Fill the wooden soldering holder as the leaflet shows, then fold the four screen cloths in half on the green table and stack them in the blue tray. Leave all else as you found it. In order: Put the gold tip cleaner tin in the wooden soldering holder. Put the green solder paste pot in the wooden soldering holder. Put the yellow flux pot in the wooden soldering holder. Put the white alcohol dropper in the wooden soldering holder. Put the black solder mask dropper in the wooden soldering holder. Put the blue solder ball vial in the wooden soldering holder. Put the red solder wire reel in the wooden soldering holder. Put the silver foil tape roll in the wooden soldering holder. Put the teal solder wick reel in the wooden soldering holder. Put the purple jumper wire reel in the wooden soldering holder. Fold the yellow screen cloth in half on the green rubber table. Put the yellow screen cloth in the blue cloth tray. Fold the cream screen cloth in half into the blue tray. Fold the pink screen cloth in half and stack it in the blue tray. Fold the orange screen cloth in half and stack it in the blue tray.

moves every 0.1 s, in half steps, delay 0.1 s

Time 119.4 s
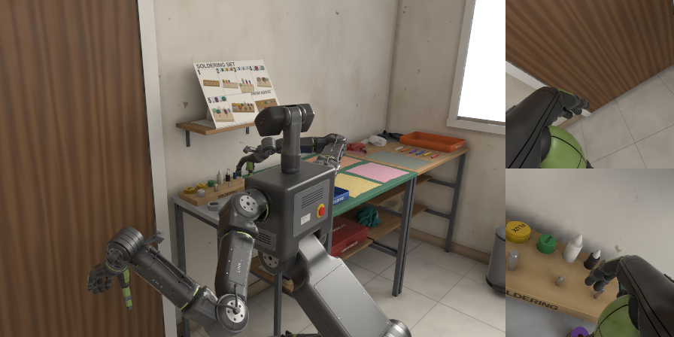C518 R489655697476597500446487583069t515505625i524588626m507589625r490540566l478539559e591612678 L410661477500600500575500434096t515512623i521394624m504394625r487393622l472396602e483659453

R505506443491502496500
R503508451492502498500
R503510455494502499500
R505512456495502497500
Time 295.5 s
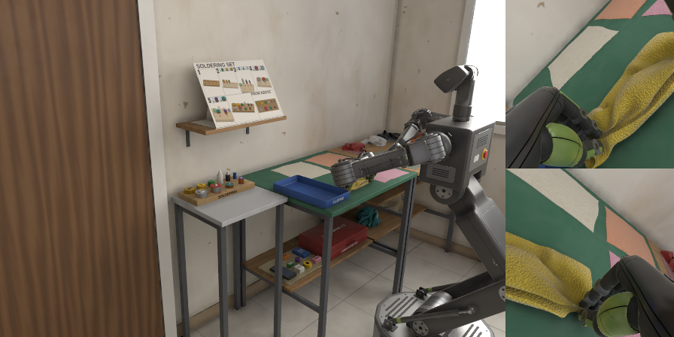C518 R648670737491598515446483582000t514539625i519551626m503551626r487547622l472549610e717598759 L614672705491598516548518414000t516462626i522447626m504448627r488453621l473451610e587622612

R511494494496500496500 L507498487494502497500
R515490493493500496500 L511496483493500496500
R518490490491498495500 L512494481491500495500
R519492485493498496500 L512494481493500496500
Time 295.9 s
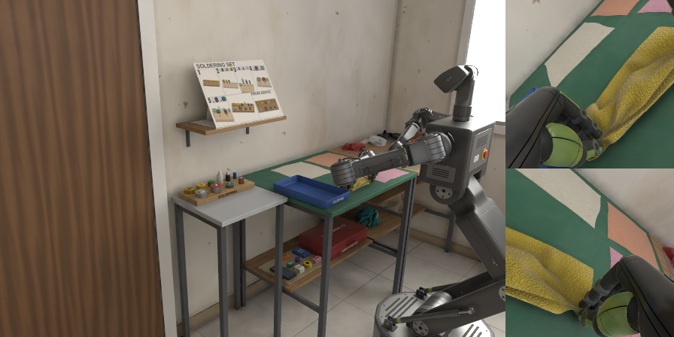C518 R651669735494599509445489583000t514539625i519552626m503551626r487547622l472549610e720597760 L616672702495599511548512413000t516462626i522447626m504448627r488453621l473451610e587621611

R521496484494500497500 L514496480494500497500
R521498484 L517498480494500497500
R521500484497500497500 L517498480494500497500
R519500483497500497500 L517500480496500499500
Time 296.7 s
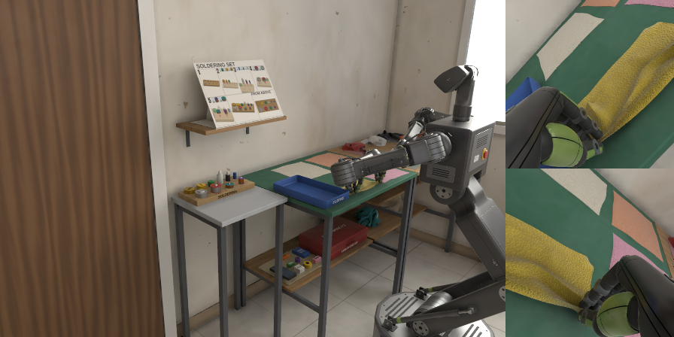C518 R658669729497600504444495583000t514539625i519552626m503551626r487547622l472549610e722597761 L622671695497600505548506412000t516462626i522447626m504448627r488453621l473451610e587621610

hold
hold
R496490504 L496486504
R489478512 L489474512
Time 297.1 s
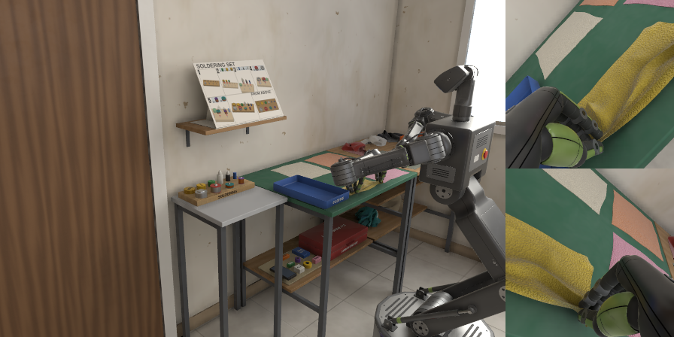C518 R658669729498600504444495583000t514539625i519552626m503551626r487547622l472549610e722597761 L621671695498600504548505412000t516462626i522447626m504449627r488453621l473451610e586620610

R482466519497500500500 L485462519
R478458523 L481456523e493468516
R476454525 L478452526499500501500
R476452525 L478452526
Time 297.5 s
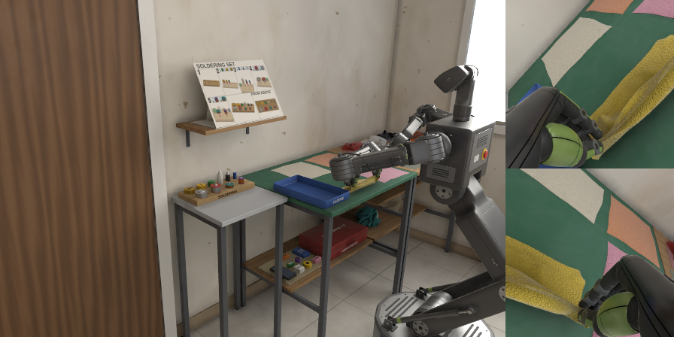C518 R653660734498600503444496583000t514539625i519552626m503551626r487547622l472549610e724591761 L617662700498600504548504412000t516462626i522447626m504449627r488453621l473451610e585614613

R476454525 L478452526
R477452527499500499500 L479452524499498499500
R478452529499498499500 L484452523499496499500
R478450529499496499500 L486450523499494499500
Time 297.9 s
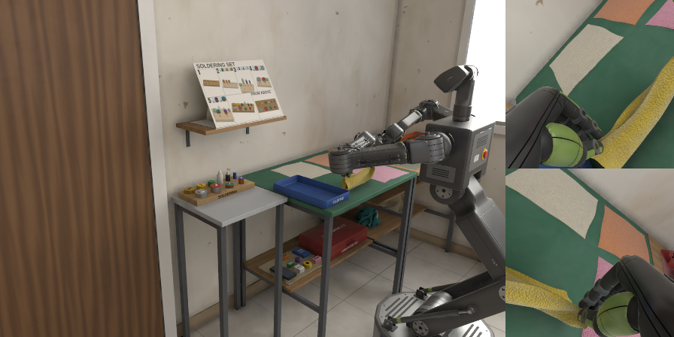C518 R648650740499600502444497583000t514539625i519552626m503551626r487547622l472549610e725585761 L612652705498600503549503413000t516462626i522447626m504449627r488453621l473451610e584609617

R479448530499494499500 L486446523499492499500
R479446533499492499500 L488446524497490500500
R479448533499492499500 L491446524497490500500
R481450534497492500500 L493448524499488499500e505468535
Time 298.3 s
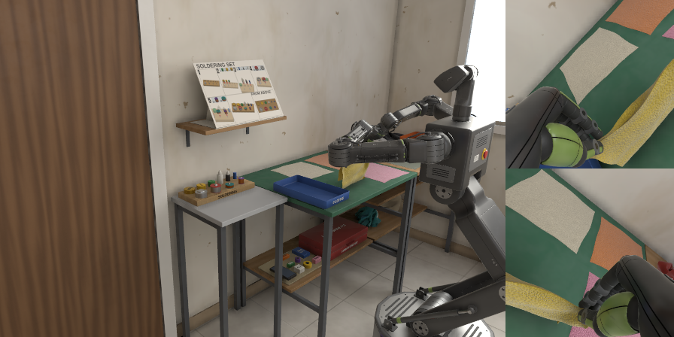C518 R643639747500600501439499580000t514539625i519552626m503551626r487547622l472549610e728581760 L609641711499600501555501416000t516462626i522447626m504449627r488453621l473451610e585604624

R484460543497490500500 L499458527500486500500e506474537
R485472550500486500500 L506472531500484500500e512480548
R488484558500482500500 L516482538500480500500
R490492562500480500500 L522490541500476500500
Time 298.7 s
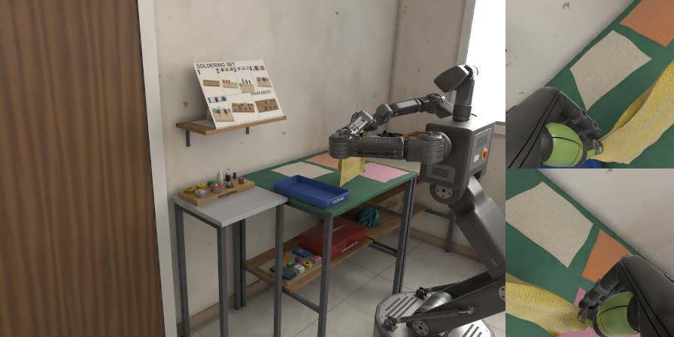C518 R639633758500600500432501573000t514539625i519552626m503551626r487547622l472549610e731580761 L610635718500600500565500424000t515462626i522447626m504449627r488453621l473451610e587599634

R491492564500478500500 L525492543501476501500
R490494562501478501500 L526494542501478501500
R490494562501480501500 L526492542501476501500
R489494561500480500500 L525492543500476500500
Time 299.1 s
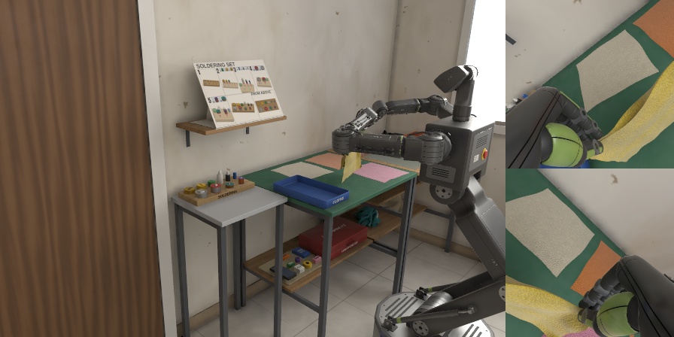C518 R637632772500600500421501561000t514539625i519552626m503551626r487547622l472549610e734582761 L616634728499600500577501437000t515462626i522447626m504449627r488453621l473451610e594598648

R487494560500478500500e494508500 L526494545500478500500e541486561
R486492558501478501500e493504499 L526494545501478501500e542476557
R487492557501478501500e480512500 L525492546503476500500e546470556
R487492554501480501500 L524492545503476500500e549478553
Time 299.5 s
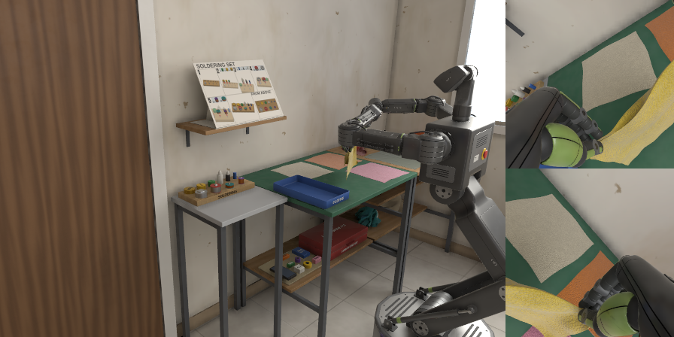C518 R634631786500600499412500548000t514539625i519551626m503551626r487547622l472549610e732584761 L621633738500600500587500451000t515462626i522447626m504449627r488453621l473451610e603593660

R490496543500484500500 L521492536501482501500e543488542
R491494527500488500500 L515494522500488500500
R496496510 L507494510
hold
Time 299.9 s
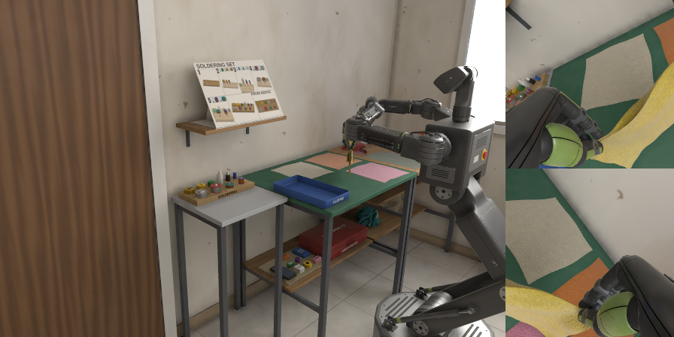C518 R632631793500600499408500540000t514539625i519551626m503551626r487547622l472549610e727587761 L625632744500600500592500460000t515462626i522447626m504449627r488453621l473451610e610591667

hold
hold
hold
hold
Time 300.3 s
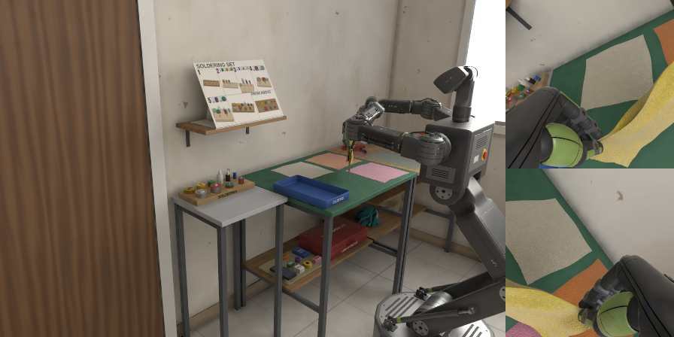C518 R632631793500600499408500540000t514539625i519551626m503551626r487547622l472549610e728587761 L625632744500600500592500460000t515462626i522447626m504449627r488453621l473451610e610591667

R500496497 L498500496
R500496497
hold
hold
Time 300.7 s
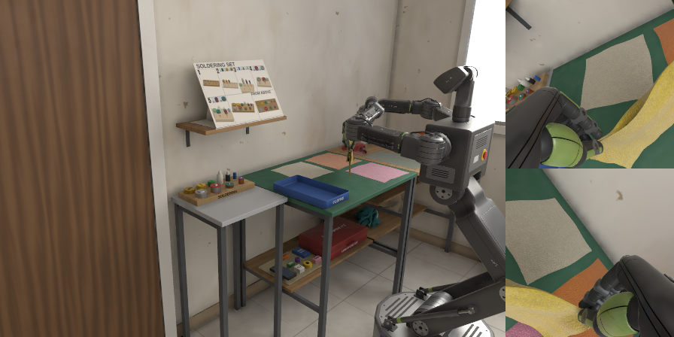C518 R632631793500600499408500540000t514539625i519551626m503551626r487547622l472549610e728587761 L624632744500600500592500460000t515462626i522447626m504449627r488453621l473451610e610591667

hold
hold
hold
hold
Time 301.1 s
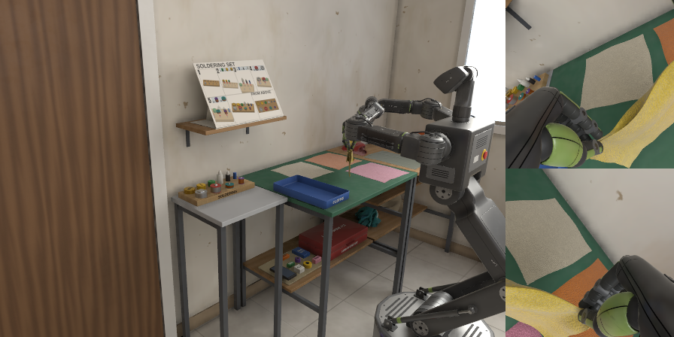C518 R632631793500600499408500540000t514539625i519551626m503551626r487547622l472549610e728587761 L624632744500600500592500460000t515462626i522447626m504449627r488453621l473451610e610591667

hold
B500500501
B501499507
B502497518
L499498496 B504495529
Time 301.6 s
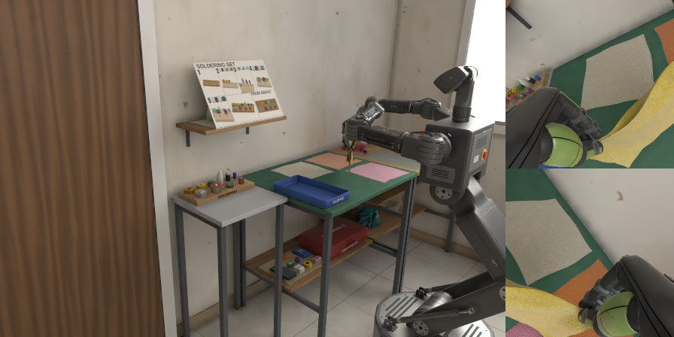C518 R630630792500600499408500539000t514539625i519551626m503551626r487547622l472549610e725587762 L623632743499600500592500461000t515462626i522447626m504449627r488453621l473451610e609591665

B505494538
B506492547
B507491556
Rt504523491 B508490562
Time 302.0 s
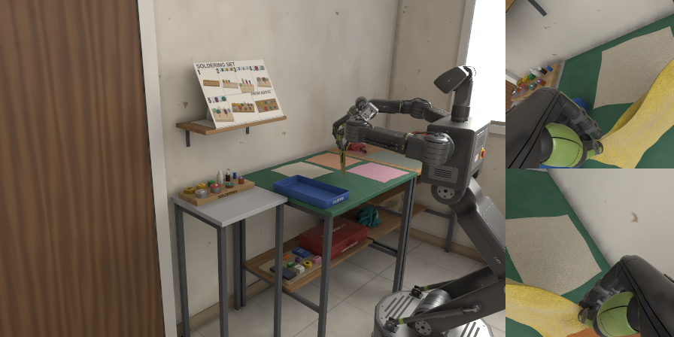C518 R609631783500600499403500525000t513540625i519551626m503551626r487547622l472549610e708587767 L609632734500600500597500475000t515462626i522447626m504449627r488453621l473451610e607591655

B509489568
B510488574
B511488578
B511487580
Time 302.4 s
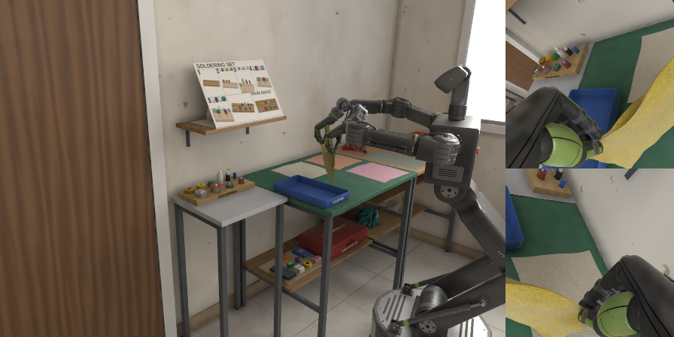C518 R584631768500600499400500506000t513540625i519551626m503551626r487547622l472549610e680587771 L593632719500600500600500494000t515462626i522447626m504449627r488453621l473451610e606591639

B511487580
B511487580
B511488578
B510488575
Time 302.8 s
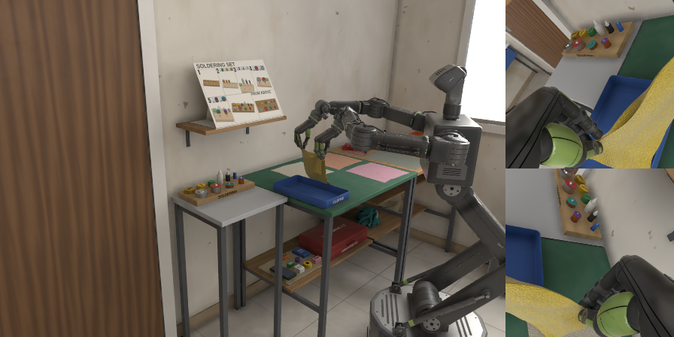C518 R554631738501600499402500479000t513540625i519551626m503551626r487547622l472549610e650587767 L576632693500600500598500521000t515462626i522447626m504449627r488453621l473451610e609591622

B509489570
B508490564
B508491557
B507492550
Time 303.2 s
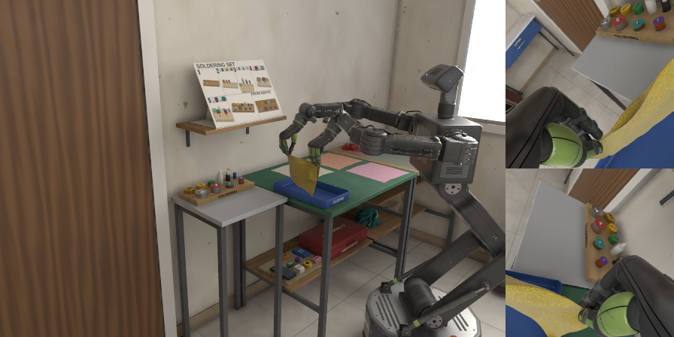C518 R540631714501600499407501462000t513540625i519551626m503551626r487547622l472549610e626587759 L569632674500600500593500538000t515462626i523447626m504449627r488453621l473451610e615591608

B505493541
B504495531
B503497521
B501498510
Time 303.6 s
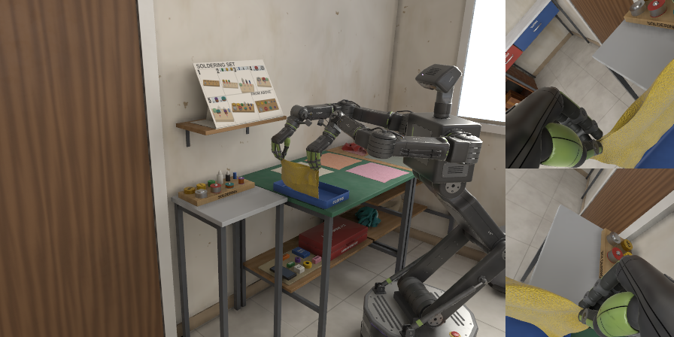C518 R532631698501600500412500452000t513540625i519551626m503551626r487547622l472549610e615587753 L566632662500600500588500548000t514462626i523447626m504448627r488453621l473451610e618591602

L502498498500498500500
hold
hold
hold
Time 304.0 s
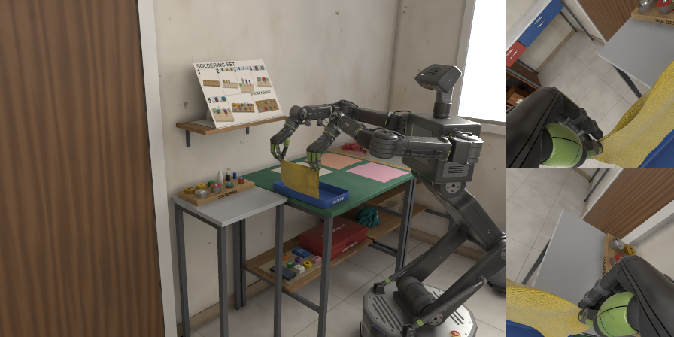C518 R532630696501600500413500451000t513540625i519551626m503551626r487547622l472549610e615587753 L566632661500600500587500549000t514462626i523447626m504448627r488453621l473451610e619591603

L500498496
hold
hold
hold
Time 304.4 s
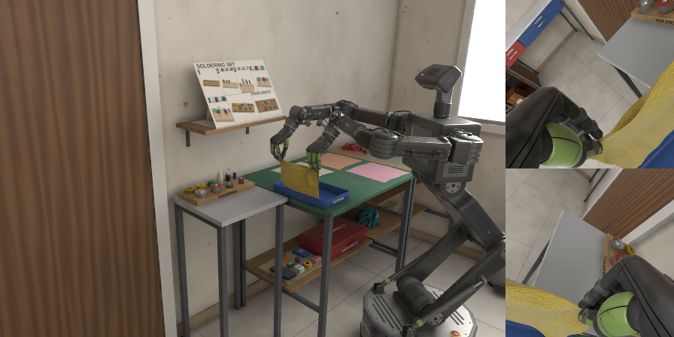C518 R532631696501600500413500451000t513540625i519551626m503551626r487547622l472549610e615587753 L566632660500600500587500549000t514462626i523447626m504448627r488453621l473451610e619591603

hold
hold
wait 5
R504504496 L502506498
R506512497502500502500 L504514498
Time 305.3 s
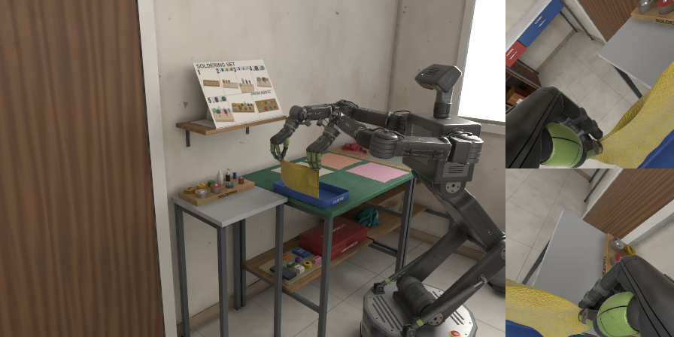C518 R532631696501600499413500451000t513540625i519551626m503551626r487547622l472549610e615587753 L566633661500600500587500549000t514462626i523447626m504448627r488453621l473451610e619592603

R506520497 L506522499
R508526497500498500500 L506528501
R514528502 L511528505
R517526508 L517528510
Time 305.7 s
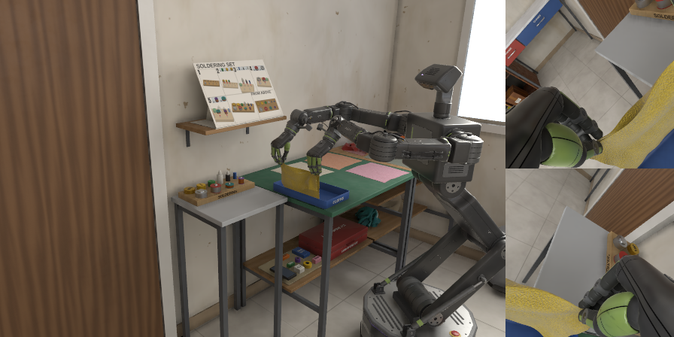C518 R534637696500600500413500450000t513540625i519551626m503551626r487547622l472549610e615589755 L567639661500600500587500550000t514462626i523447626m504448627r488453621l473451610e619595602

R522524515 L520526516
R526524519 L524524519
R526524521 L526524521
R524524519 L524524521
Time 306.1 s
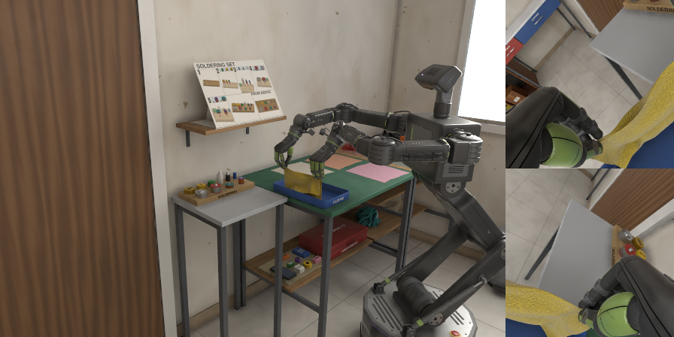C518 R539643701500600500413500450000t513540625i519551626m503551626r487547622l472549610e618592761 L572645666500600500587500550000t514462626i523447626m504448627r488453621l473451610e618599605

R526526519 L524526519e498498514
R526524519 L524526519e498486514
R526524519 L524522519
R524522519 L524522519
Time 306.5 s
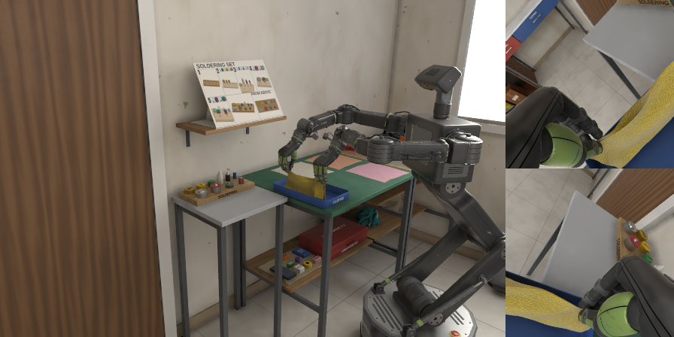C518 R543648705500600500413500450000t513540625i519551626m503551626r487547622l472549610e622594766 L576650670500600500587500550000t514462626i523447626m504448627r488453621l473451610e618598608

R526526519 L524528519
R526524519 L524526521502500500500
R526524519 L524524519
R524524521 L524524519
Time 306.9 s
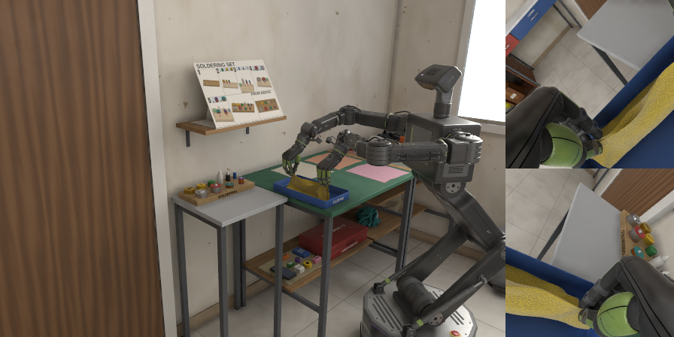C518 R548655710500600500413500450000t513540625i519551626m503551626r487547622l472549610e626596771 L581656675500600500587500550000t514462626i523447626m504448627r488453621l473451610e618602612

R524522519 L524524519
R526524519 L524524519
R526524519 L524524521
R524524519 L524526521
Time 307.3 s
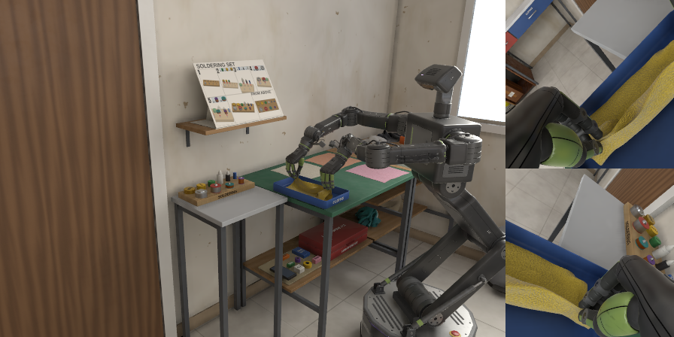C518 R553660714500600500413500450000t513540625i519551626m503551626r487547622l472549610e631598776 L586662680500600500587500550000t514462626i523447626m504448627r488453621l473451610e619606616

R524524519 L522526519
R526524519 L524526519
R526524519 L524524519
R524522519 L524522521
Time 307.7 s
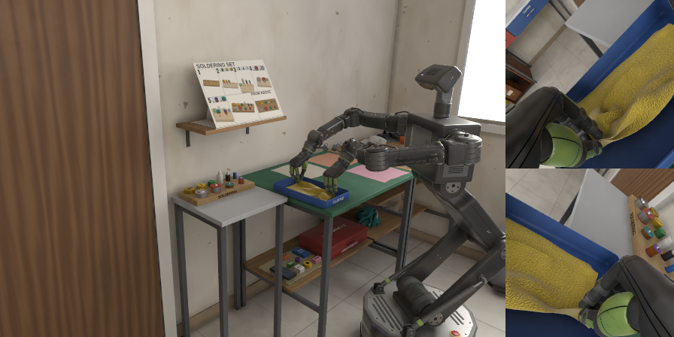C518 R557666719500600500413500450000t513540625i519551626m503551626r487547622l472549610e635600779 L591668684500600500587500550000t514462626i523447626m504448627r488453621l473451610e620610620

R522516517 L522516519
R518508514e515494512 L518508514
R515504510 L513504508
R511500507 L509502505
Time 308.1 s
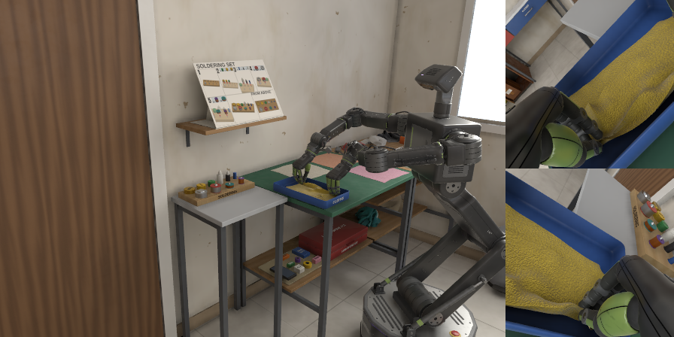C518 R561669723500600500413500450000t513540625i519551626m503551626r487547622l472549610e638600782 L595671688500600500587500550000t514462626i523447626m504448627r488453621l473451610e621613624

hold
L504498500
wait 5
R502500496
hold
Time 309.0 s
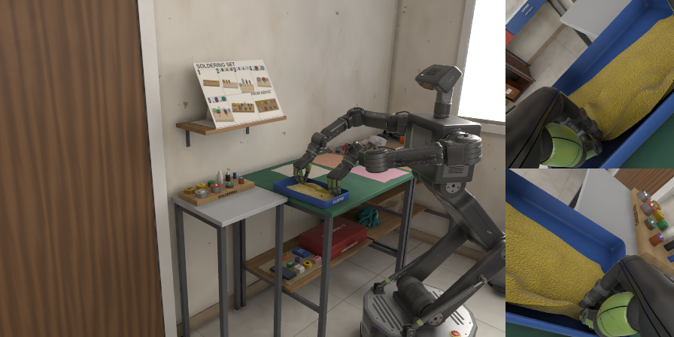C518 R562669723500600500413500450000t513540625i519551626m503551626r487547622l472549610e639600782 L595671688500600500587500550000t514462626i523447626m504448627r488453621l473451610e621613624

R502498498
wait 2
Rt504519492i501488495m501494497r500501500l500501500 L500498498t502480493i498509497m500506497r500498501l499498500
R500498496t503506497i502499499m501504499r500508500l499507500 L500498496t501493497i498499499m500497498r499491501l498490501
R498496496t502491499i501512500m501515500r499518500l499518501 L498498496t501508499i499490500m500490498r499479502l499483501
